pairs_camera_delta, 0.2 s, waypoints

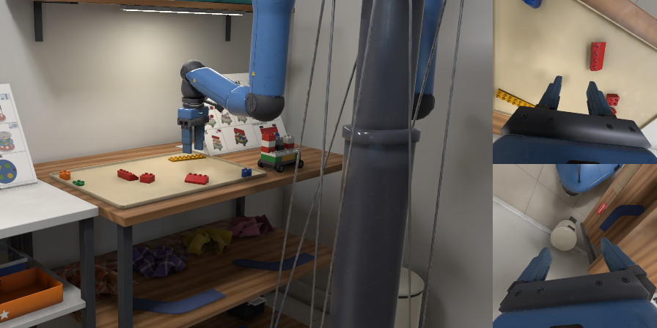R 441 -86 1925, -4 97 24, -100 -4 -3, 94. L -160 -49 1763, -3 97 25, -51 20 -84, 48. Base. Camera 487, 4 -97 -25

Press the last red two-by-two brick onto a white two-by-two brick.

R: position x=+0 y=+0 z=+0 | L: position x=-56 y=+31 z=-27 rotation rx=-0.1 ry=-3.6 rz=-0.2 | base forward=+0 left=+0 turn_left=+0.0
